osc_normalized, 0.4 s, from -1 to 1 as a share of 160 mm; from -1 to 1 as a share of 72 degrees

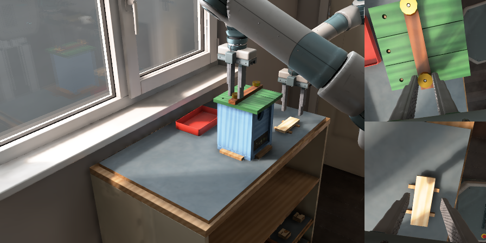R 463 -346 90, 0 0 -100, -99 10 0, 63. L 561 -25 265, 0 0 -100, -99 15 0, 29. Base. Camera -33 1121 816, 52 -72 -45, -82 -57 -4

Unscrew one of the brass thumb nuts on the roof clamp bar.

[0.000, 0.000, 0.000, 0.000, 0.000, 0.000, 0.02, 0.000, 0.000, 0.000, 0.000, 0.001, -0.256, 0.31, 0.000, 0.000, 0.000]
